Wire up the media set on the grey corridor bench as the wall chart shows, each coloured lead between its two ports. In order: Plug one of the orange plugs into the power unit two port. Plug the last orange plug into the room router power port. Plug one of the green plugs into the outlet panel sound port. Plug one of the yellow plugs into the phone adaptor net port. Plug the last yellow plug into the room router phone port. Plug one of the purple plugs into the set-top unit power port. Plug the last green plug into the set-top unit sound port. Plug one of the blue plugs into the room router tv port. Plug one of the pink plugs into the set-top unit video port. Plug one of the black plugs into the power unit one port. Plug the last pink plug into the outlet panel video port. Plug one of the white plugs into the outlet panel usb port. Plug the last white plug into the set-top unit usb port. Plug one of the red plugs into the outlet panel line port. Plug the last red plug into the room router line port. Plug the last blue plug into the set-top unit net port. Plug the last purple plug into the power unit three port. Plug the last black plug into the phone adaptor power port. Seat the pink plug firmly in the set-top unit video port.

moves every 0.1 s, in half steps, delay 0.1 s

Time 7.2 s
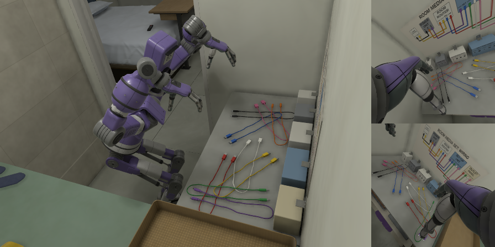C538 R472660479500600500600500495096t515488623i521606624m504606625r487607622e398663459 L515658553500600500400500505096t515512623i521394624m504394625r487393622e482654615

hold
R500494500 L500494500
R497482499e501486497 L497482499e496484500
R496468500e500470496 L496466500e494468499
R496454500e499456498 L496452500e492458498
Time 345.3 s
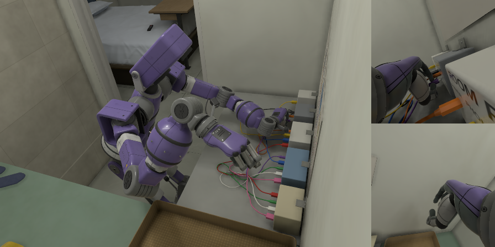C538 R518640376540589477554457428010t517529607i518565608m507543574r490541566e437665394 L593743538548581535467553422001t518465606i519444608m506455565r490458557e516708560

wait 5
L502498499
L504496498501500502500
L506498498
L507500497
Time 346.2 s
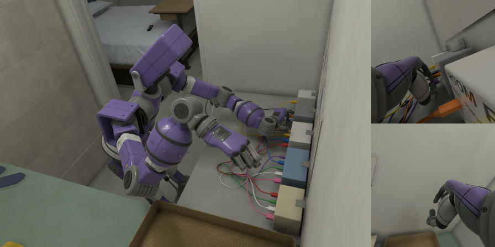C538 R518640376540589477554457428010t517529607i518565608m507543574r490541566e437665394 L593742538547581535467553422001t518465606i519444608m506455565r490458557e516708560

L507500497
L506498498
hold
Lt501496498
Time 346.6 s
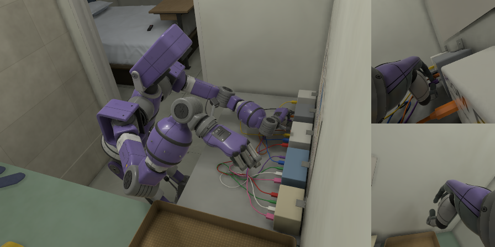C538 R518640376540589477554457428010t517529607i518565608m507543574r490541566e437665394 L594742538547581535467553422001t517465606i519444608m506455565r490458557e516708559

Lt502495498i501505497m500500499
L502500499t502494497i501506496r500499499
Li501507496
Lt501493497m500500499
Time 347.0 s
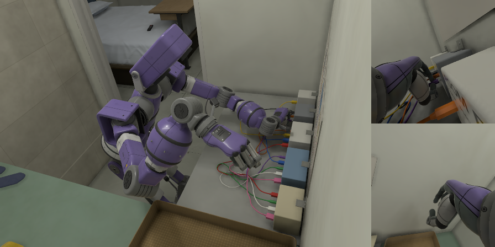C538 R518640376540589477554457428010t517529607i518565608m507543574r490541566e437665394 L595742538547581535467553422001t518465606i519444608m506455564r490458557e516708559

Lt501492497i501507496
L501498497
L501496497
L501496497t502492496
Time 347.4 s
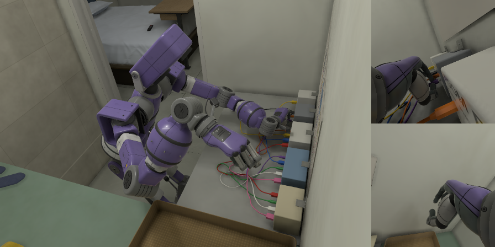C538 R518640376540589477554457428010t517529607i518565608m507543574r490541566e437665394 L595742538547581535467553422000t518465606i518444608m507455563r490457556e516707558

L503496497
L505498496
hold
hold
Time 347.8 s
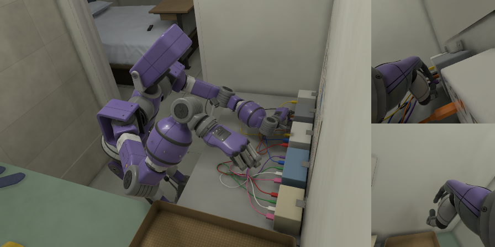C538 R518640376540589477554457428010t517529607i518565608m507543574r490541566e437665394 L595741537547581536467553422000t518465606i518444608m507455563r490457556e516707558

hold
hold
L505500496t502488494i502512493
L506500493t503483491i504516489
L508500492t503483490i503517488
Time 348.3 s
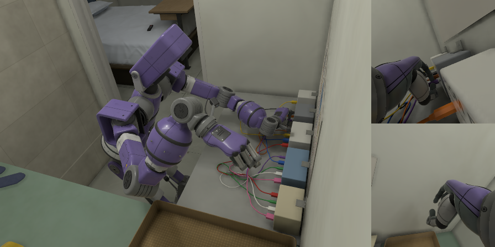C538 R518640376540589477554457428010t517529607i518565608m507543574r490541566e437665394 L595741537547581536467554422000t517464606i522443609m507455563r490457556e516707558

L509502490i500519486
L508502492500500500500t505483490i503518487
L509500492
L511500491
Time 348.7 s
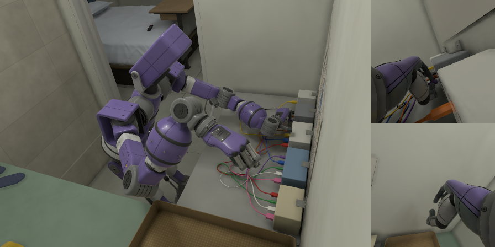C538 R518640376540589477554457428010t517529607i518565608m507543574r490541566e437665394 L596742536547581536468553422000t516464606i519443609m507455563r490457556e516707556

L512502488
L514502487
L514500487
hold
